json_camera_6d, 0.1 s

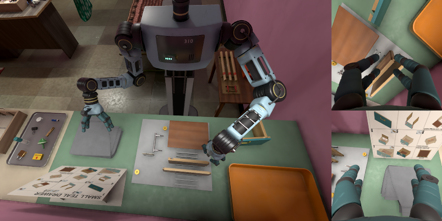R -347 88 758, 5 93 37, -100 3 5, 112, tips 19 -66 131, 19 66 131, -19 66 131, -19 -66 131. L 227 215 732, 6 46 89, 52 74 -42, 30, tips 19 23 131, 19 -23 131, -19 -23 131, -19 23 131. Base. Camera 947, -6 -47 -88
{"right": {"position": [-0.347, 0.088, 0.758], "rotation": [-0.034, 0.370, -0.928, -0.998, 0.034, 0.050], "gripper": 0.112, "thumb": [0.019, -0.066, 0.131], "index": [0.019, 0.066, 0.131], "middle": [-0.019, 0.066, 0.131], "ring": [-0.019, -0.066, 0.131]}, "left": {"position": [0.227, 0.215, 0.732], "rotation": [0.852, -0.484, 0.198, 0.520, 0.743, -0.421], "gripper": 0.030, "thumb": [0.019, 0.023, 0.131], "index": [0.019, -0.023, 0.131], "middle": [-0.019, -0.023, 0.131], "ring": [-0.019, 0.023, 0.131]}, "base": [0.000, 0.000, 0.000]}

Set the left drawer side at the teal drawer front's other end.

{"right": {"position": [-0.347, 0.088, 0.758], "rotation": [-0.035, 0.370, -0.928, -0.998, 0.035, 0.052], "gripper": 0.112, "thumb": [0.019, -0.066, 0.131], "index": [0.019, 0.066, 0.131], "middle": [-0.019, 0.066, 0.131], "ring": [-0.019, -0.066, 0.131]}, "left": {"position": [0.197, 0.227, 0.726], "rotation": [0.984, -0.178, 0.031, 0.171, 0.866, -0.470], "gripper": 0.030, "thumb": [0.019, 0.023, 0.131], "index": [0.019, -0.024, 0.131], "middle": [-0.019, -0.023, 0.131], "ring": [-0.019, 0.023, 0.131]}, "base": [0.000, 0.000, 0.000]}
